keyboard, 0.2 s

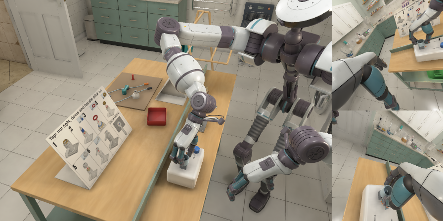R 82 842 737, 0 100 -2, -73 -2 -68, 35, tips 20 30 153, 34 86 155, 9 86 155. L 290 753 515, 0 100 0, 98 0 18, 119, tips 22 14 152, 30 -130 154, 6 -130 154. Base. Camera 985, 0 62 78, 100 0 0

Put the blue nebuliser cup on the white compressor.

R> z13 thumb 1 -6 1 index 0 6 0 middle 0 6 0
